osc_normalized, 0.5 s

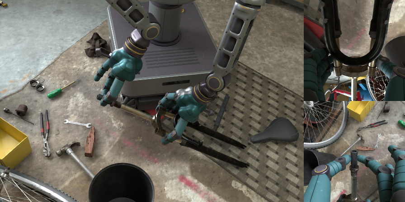R 485 -360 375, 14 -49 -86, -97 12 -22, 18, tips 0 -25 231, 37 124 232, 0 21 234, -37 128 231. L 554 -103 223, -11 -46 -88, 97 -24 0, 123, tips 0 81 231, 37 -70 234, 0 -70 234, -37 -75 234. Camera 1372 -420 1402, -62 18 -76, 20 98 7

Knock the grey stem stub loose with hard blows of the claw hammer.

[0.015, 0.064, -0.032, 0.065, -0.208, -0.356, 0.97, 0.000, 0.000, 0.000, 0.000, 0.000, 0.000, 0.000, 0.000, 0.000, 0.000, 0.000, 0.000, 0.000, 0.000, 0.000, 0.000, 0.000, 0.000, -0.07, 0.000, 0.000, 0.000, 0.000, 0.000, 0.000, 0.000, 0.000, 0.000, 0.000, 0.000, 0.000]
